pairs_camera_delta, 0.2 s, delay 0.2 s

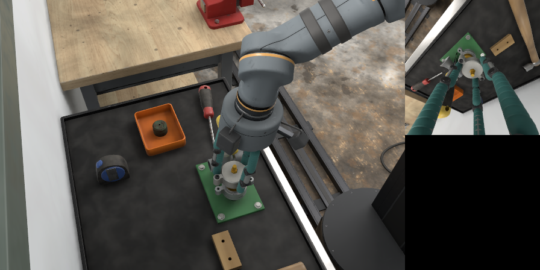R 64 75 821, -10 61 78, 35 76 -55, 53. Base. Camera 1775, -2 -62 -78

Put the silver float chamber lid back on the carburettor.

position x=+4 y=-1 z=+18 rotation rx=+0.0 ry=+1.6 rz=+1.3 grip=-8 | base forward=+0 left=+0 turn_left=+0.0
